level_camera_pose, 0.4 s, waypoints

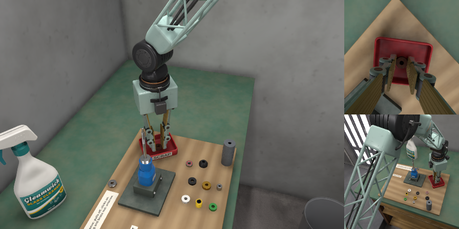R -52 671 695, 0 100 0, 95 0 32, 25. Camera 727, 0 62 78, 100 0 0
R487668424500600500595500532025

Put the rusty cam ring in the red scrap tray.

R487669424500600500594500533035
